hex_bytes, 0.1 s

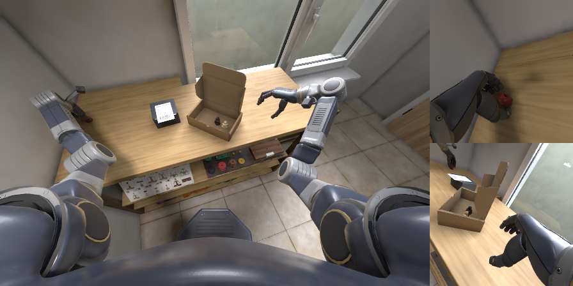R 236 472 475, -35 93 5, -65 -28 70, 72, tips 15 3 124, 21 90 126, 4 90 126, -13 91 121, -27 93 108. L -657 546 498, 1 99 14, 78 8 -62, 50, tips 15 -15 124, 21 -80 125, 4 -81 125, -13 -81 121, -27 -83 110. Base. Head 0 58. Camera 1377, 0 85 53, 100 0 0

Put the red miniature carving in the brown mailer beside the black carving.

8008008008008008003F18008008008008008008008008008008008008008008007FE80382A80080080081D7FE7F1800803810800802812801800800800800800800800800800800800
